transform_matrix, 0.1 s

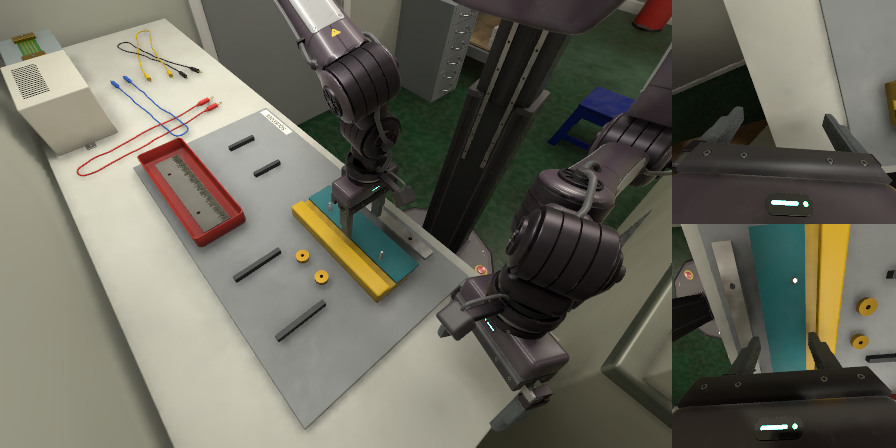R 418 -43 59, 0 0 -100, 99 -16 0, 65. L 549 235 110, 26 8 -96, -53 -82 -21, 110. Base. Camera 734 173 554, -44 -40 -80, -66 75 -1
right matrix: 0.163 0.987 0.002 0.418 0.987 -0.163 0.003 -0.043 0.003 0.002 -1.000 0.059; gripper: 0.065
left matrix: 0.809 -0.525 0.263 0.549 -0.561 -0.825 0.077 0.235 0.177 -0.210 -0.962 0.110; gripper: 0.110
base: 0.000 0.000 0.000

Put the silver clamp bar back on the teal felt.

right matrix: 0.163 0.987 0.001 0.392 0.987 -0.163 0.001 -0.038 0.001 0.001 -1.000 0.078; gripper: 0.042
left matrix: 0.809 -0.526 0.263 0.549 -0.561 -0.824 0.077 0.235 0.176 -0.210 -0.962 0.110
